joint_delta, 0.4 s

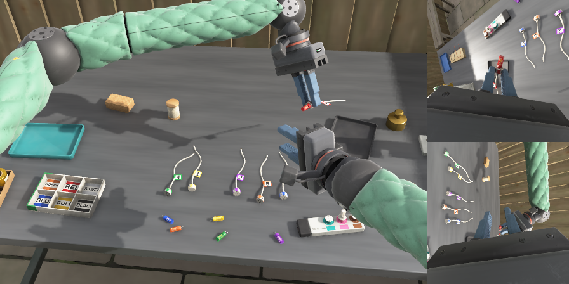R joints 111 42 -120 115 64 4 124, 764 23 237, 33 90 -30, 12 28 95, 30. L joints 90 29 -88 67 123 -81 36, 948 84 181, -20 -54 -82, -7 84 -54, 16. Torso joints 610. Camera 189 -340 894, 51 50 -70, 67 -75 -4

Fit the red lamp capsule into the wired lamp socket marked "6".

R526493472503518507495500 L550406387462371517680484
